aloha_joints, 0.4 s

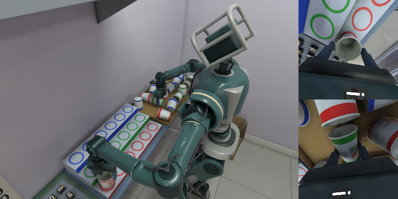R joints 62 38 -77 108 -112 92 67, 414 -135 884, 1 0 -100, 1 -100 0, 53. L joints 117 97 -123 100 -93 84 -65, 338 535 945, 1 -1 -100, -93 -36 0, 82. Torso joints 429. Base. Camera -64 815 1703, 41 -69 -60, -86 -51 -1
[2.035, 1.685, -2.148, 1.739, -1.630, 1.458, -1.135, 0.75, 1.088, 0.663, -1.350, 1.888, -1.963, 1.601, 1.164, 0.48, 0.429, 0.000, 0.000, 0.000]

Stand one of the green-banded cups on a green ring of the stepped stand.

[2.066, 1.651, -2.040, 1.767, -1.529, 1.619, -0.906, 0.75, 1.131, 0.668, -1.317, 1.917, -1.911, 1.655, 1.178, 0.45, 0.429, 0.000, 0.000, 0.000]
